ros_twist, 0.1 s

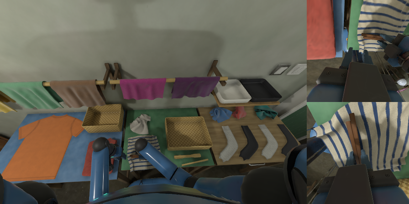R 329 51 799, 0 0 -100, 100 0 0, 21. L 304 187 882, -5 -26 -97, 1 -97 26, 33. Base. Head -3 52. Camera 106 -4 1684, 62 -3 -78, -5 -100 0

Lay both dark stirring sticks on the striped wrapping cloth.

right_twist: {linear: {x: 0.000, y: 0.000, z: 0.000}, angular: {x: 0.00, y: 0.00, z: 0.00}}
right_gripper: {position: 0.037}
left_twist: {linear: {x: 0.000, y: 0.000, z: 0.000}, angular: {x: 0.00, y: 0.00, z: 0.00}}
left_gripper: {position: 0.033}
cmd_vel: {linear: {x: 0.000, y: 0.000}, angular: {z: 0.00}}
head: {pan: 0.00, tilt: 0.00}
